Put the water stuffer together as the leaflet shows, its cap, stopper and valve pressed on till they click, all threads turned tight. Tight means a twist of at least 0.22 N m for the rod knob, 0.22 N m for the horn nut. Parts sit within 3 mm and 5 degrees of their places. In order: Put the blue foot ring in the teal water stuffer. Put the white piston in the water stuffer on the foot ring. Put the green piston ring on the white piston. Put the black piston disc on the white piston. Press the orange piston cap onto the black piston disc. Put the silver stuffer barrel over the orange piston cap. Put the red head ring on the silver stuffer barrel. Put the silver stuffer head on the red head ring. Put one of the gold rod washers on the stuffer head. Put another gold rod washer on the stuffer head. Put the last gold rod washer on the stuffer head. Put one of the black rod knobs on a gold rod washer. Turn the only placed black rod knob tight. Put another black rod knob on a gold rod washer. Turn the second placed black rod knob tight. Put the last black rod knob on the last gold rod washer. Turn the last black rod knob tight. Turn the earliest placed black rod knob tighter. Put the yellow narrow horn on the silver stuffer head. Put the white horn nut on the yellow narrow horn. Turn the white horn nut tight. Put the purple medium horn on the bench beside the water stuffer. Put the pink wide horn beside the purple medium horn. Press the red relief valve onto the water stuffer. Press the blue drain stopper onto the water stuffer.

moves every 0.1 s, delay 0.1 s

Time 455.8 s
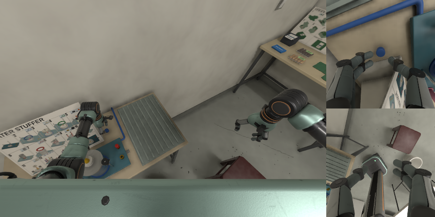C557 R592637308500600500587500451056t500463645i512536646m488536646e630582238 L402695339492600499517500402033t500526645i512476646m488476646e417619263 E500557

L500509499
L501517499
L501517499
L500513499
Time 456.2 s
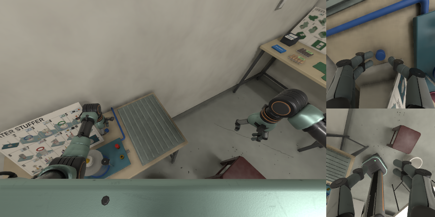C557 R592637308500600500587500451056t500463645i512536646m488536646e630582238 L402700339492600498517500401033t500526645i512476646m488476646e418619264 E500557

L499509498
L499505499
hold
hold
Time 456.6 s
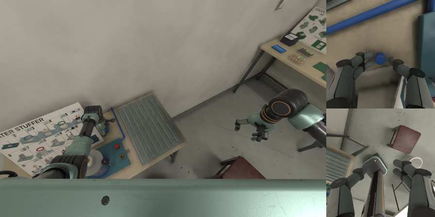C557 R592637308500600500587500451056t500463645i512536646m488536646e630582238 L402704339492600498517500402033t500526645i512476646m488476646e419618265 E500557

L500499499
hold
Lt500496500i500503500m500503500
Lt500495500i500504500m500504500
hold
Lt500495500i500504500m500504500
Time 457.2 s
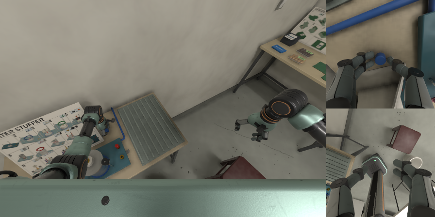C557 R592637308500600500587500451056t500463645i512536646m488536646e630582238 L402704339492600499517500401026t500522645i512478646m488478646e419618266 E500557

Lt500495500i500504500m500504500
Lt500495500i500504500m500504500
Lt500501500i500499500m500504500
Lt500501500i500499500m500504500
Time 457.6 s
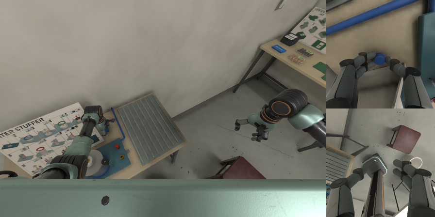C557 R592637308500600500587500451056t500463645i512536646m488536646e630582238 L402704339492600499517500401019t500518646i512481647m488482646e419618265 E500557

Lt500492498i500505499m500503499
Lt500485494i500510497m500507497
Lt500490496i500507498m500504498
Lt500490496i500508497m500507497
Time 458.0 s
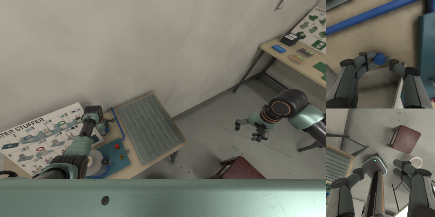C557 R592637308500600500587500451056t500463645i512536646m488536646e630582238 L402704339492600499517500401016t500516645i512482646m488483646e419618265 E500557

L501497498500499500500t500489496i500510497m500509497
L504488492500497500500t500488495i500511496
L509478484500495500500t500487495m500510497
L515473474500492500500i500511496
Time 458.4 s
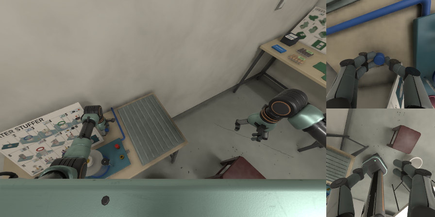C557 R592637308500600500587500451056t500463645i512536646m488536646e630582237 L404701336492600498520500402016t500516645i512482646m488483646e419619263 E500557

L520472467500490500500t500485494i500513496m500511496
L522474463500489500500t500483493i500514495m500513495
L524477460500488499500t500483492i500515495
L525483459500487499500
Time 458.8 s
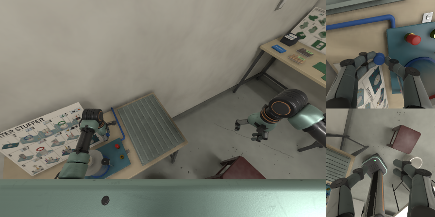C557 R592637308500600500587500451056t500463645i512536646m488536646e630582238 L413689323492600498535501406015t500515645i512482646m488483646e419623247 E500557

L526490459499486500500
L526498459499487500500
L525504459499487500500
L522507463500488500500
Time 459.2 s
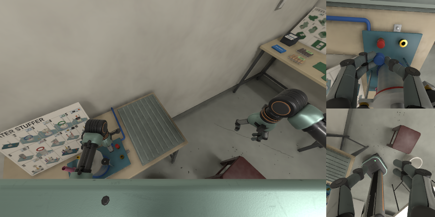C557 R592637308500600500587500451056t500463645i512536646m488536646e630583238 L424686305493600496553500415015t500515645i512482646m488483646e425625230 E500557

L518508469500491500500
L513508477499493499500
L509508485499495499500
L504510492
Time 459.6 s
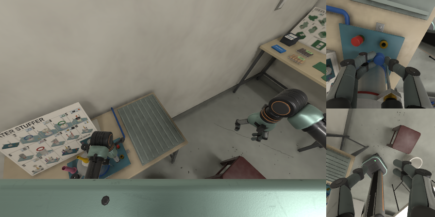C557 R592637308500600500587500451056t500463645i512536646m488536646e629583238 L431689293494600495564500423015t500515645i512482646m488483646e433624218 E500557

L502511496500499500500
L500509499
L499505500
L499503499
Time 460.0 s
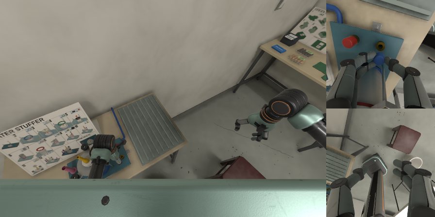C557 R592637308500600500587500451056t500463645i512536646m488536646e630583238 L433694292494600494565500424015t500515645i512482646m488483646e435624217 E500557

L499501499
L499500499
L499500500
hold
L499500499
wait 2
L500499499
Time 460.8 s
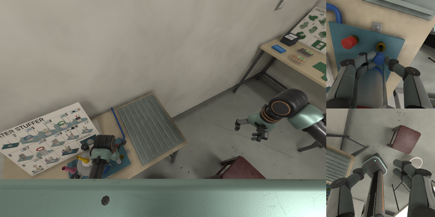C557 R592637308500600500587500451056t500463645i512536646m488536646e630583238 L432695292494600495565500424015t500515645i512482646m488483646e435624217 E500557

L501499500501500499500
L503500501502500498500
L504500502502500498500
L504499502502500498500
L504499502503500498500
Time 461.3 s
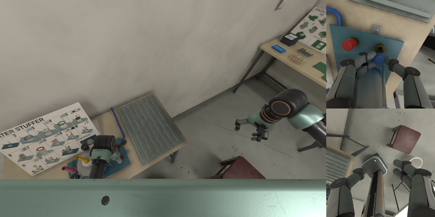C557 R592637308500600500587500451056t500463645i512536646m488536646e630583238 L434695293496600496565500424015t500515645i512482646m488483646e436624216 E500557

L504500502503500497500
L504501502t500484493i500516494m500514495
L502503501501500499500
L501504500501500499500
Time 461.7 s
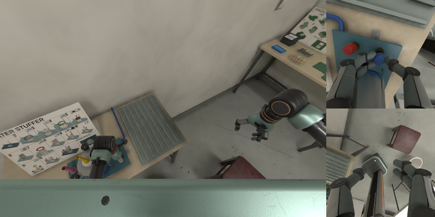C557 R592637308500600500587500451056t500463645i512536646m488536646e630583238 L436695294499600500565500424015t500515645i512482646m488484646e436624216 E500557

L500505499
L499505499
L499505499
L499504499
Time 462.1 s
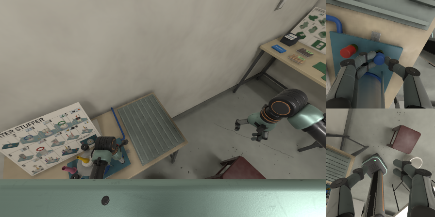C557 R592637308500600500587500451056t500463645i512536646m488536646e630583238 L436697294500600500565500424015t500515645i512482646m488484646e436624216 E500557

L499503499
hold
L499501499
hold
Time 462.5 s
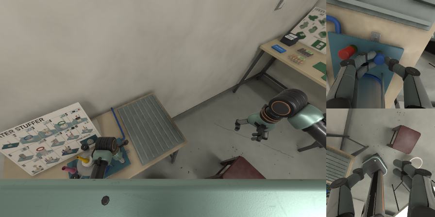C557 R592637308500600500587500451056t500463645i512536646m488536646e629583238 L436698295500600501565500424015t500515645i512482646m488484646e436624216 E500557

hold
L499502499t500480491i500519492m500516493
L499505499m500517493
L499507498t500479490
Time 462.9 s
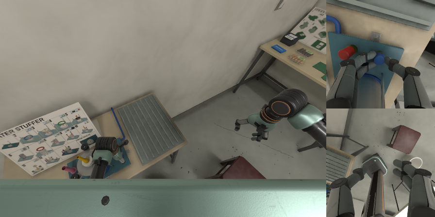C557 R592637308500600500587500451056t500463645i512536646m488536646e629583238 L436698295500600501565501424015t500515645i512482646m488484646e436624217 E500557

L499509498
L499510498
L499510498t500478489i500517494m500515494
L499511498
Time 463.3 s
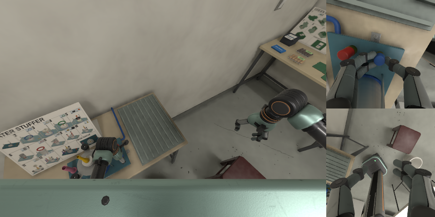C557 R592637308500600500587500451056t500463645i512536646m488536646e629583239 L436699295499600501565501424014t500515644i512483645m488485645e436624218 E500557

L498512498
hold
hold
L498512498
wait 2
L498508498
L498505498
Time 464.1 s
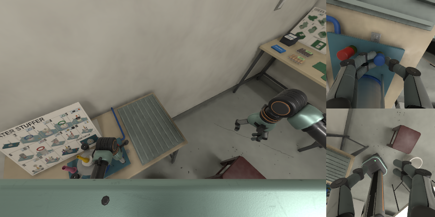C557 R592637308500600500587500451056t500463645i512536646m488536646e629583239 L436699296500600502565501424014t500515644i512483646m488485644e435624218 E500557

L498504498
L499503498
hold
hold
L499503499t500483493i500514495m500512496
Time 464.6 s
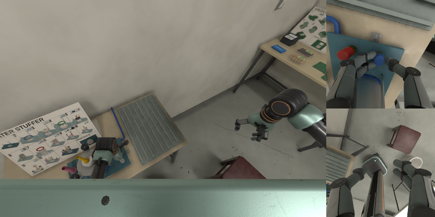C557 R592637308500600500587500451056t500463645i512536646m488536646e629583238 L436699295500600501565501424015t500515644i512482646m488484645e436624217 E500557

L498502499t500494498i500505499m500504499
Lt500501500i500499500m500499500
L499501498t500502500i500498500m500498500
Lt500503500i500497500m500497500
L499498499t500503500i500496500m500496500
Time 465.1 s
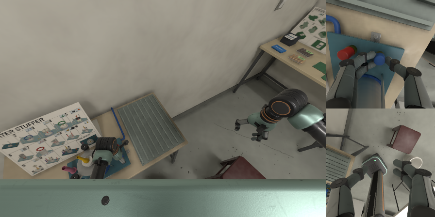C557 R592637308500600500587500451056t500463645i512536646m488536646e629583238 L436699295500600501565501424019t500518644i512480646m488483645e436624217 E500557

L499487503t500512500i500489500m500487501
L498475510t500511501m500489501
L497470521t500509501i500494500m500492501
L497470531
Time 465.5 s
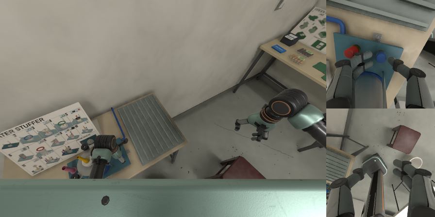C557 R592637308500600500587500451056t500463645i512536646m488536646e630583238 L436692298500600501565500424040t500529645i512470646m488472646e435624220 E500557

L496470537499500500500
L496471537
L496471537
L497473534
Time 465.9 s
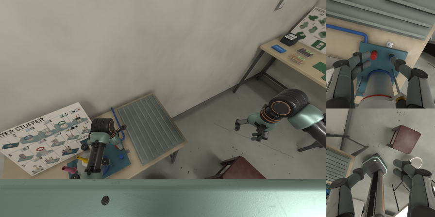C557 R592637308500600500587500451056t500463645i512536646m488536646e630583238 L435679313500600500565500424044t500531646i512470646m488470646e434626236 E500557

L497478526
L498485516
L498491509
L499496504
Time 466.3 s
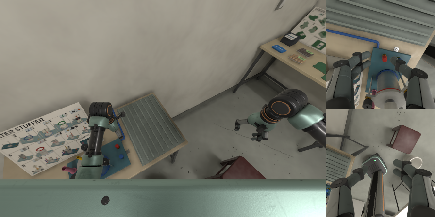C557 R592637308500600500587500451056t500463645i512536646m488536646e630582238 L434671324500600500565500424044t500531646i512470646m488470646e433626246 E500557

L499498501
hold
L499500499
hold
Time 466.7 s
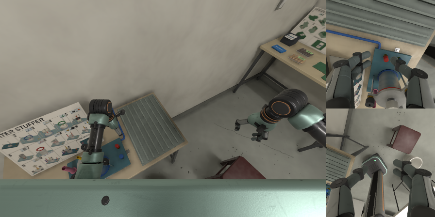C557 R592637308500600500587500451056t500463645i512536646m488536646e630582238 L434670325500600500565500424044t500531646i512470646m488470646e433626247 E500557

hold
hold
hold
hold
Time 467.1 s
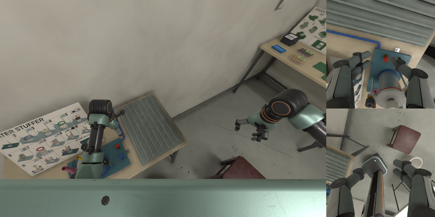C557 R592637308500600500587500451056t500463645i512536646m488536646e630583238 L434671325500600500565500424044t500531646i512470646m488470646e433626246 E500557

hold
hold
hold
hold
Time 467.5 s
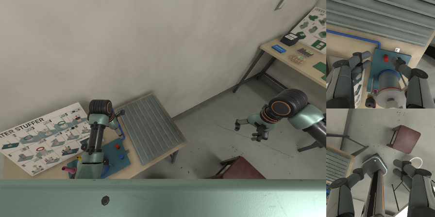C557 R592637308500600500587500451056t500463645i512536646m488536646e630583238 L434671325500600500565500424044t500531646i512470646m488470646e433626246 E500557

done
